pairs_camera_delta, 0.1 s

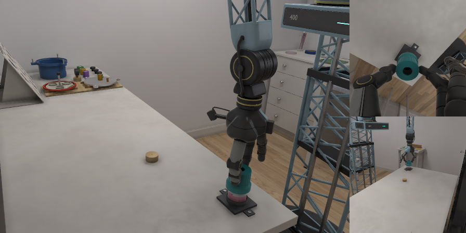R 174 139 811, -3 93 38, 48 -32 82, 54, tips 0 -41 176, 30 99 174, 0 37 178, -30 100 174. Base. Camera 539, 3 -92 -38

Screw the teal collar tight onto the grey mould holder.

position x=+0 y=+3 z=+1 grip=-15 thumb thumb_x=+0 thumb_y=+6 thumb_z=-1 index index_x=+0 index_y=-1 index_z=+0 middle middle_x=+0 middle_y=-8 middle_z=-2 ring ring_x=+0 ring_y=+0 ring_z=+0 | base forward=+0 left=+0 turn_left=+0.0
